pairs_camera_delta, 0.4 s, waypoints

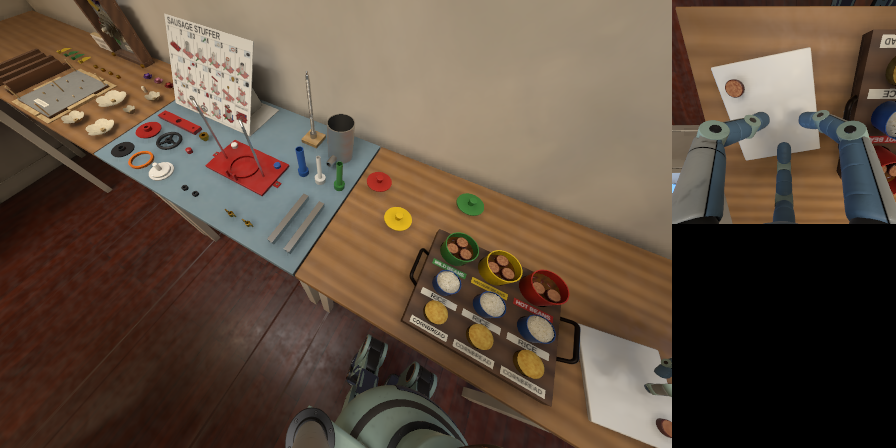R 621 307 415, -7 56 82, -49 -74 46, 40, tips 0 -28 146, 24 14 146, -24 14 147. Base. Camera 613, 0 -48 -88

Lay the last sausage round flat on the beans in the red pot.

position x=+47 y=+67 z=-19 rotation rx=+4.8 ry=+2.9 rz=-1.6 grip=+1 thumb thumb_x=+0 thumb_y=+1 thumb_z=+0 index index_x=+0 index_y=+0 index_z=+0 middle middle_x=+0 middle_y=+0 middle_z=+0 | base forward=+0 left=+0 turn_left=+0.0
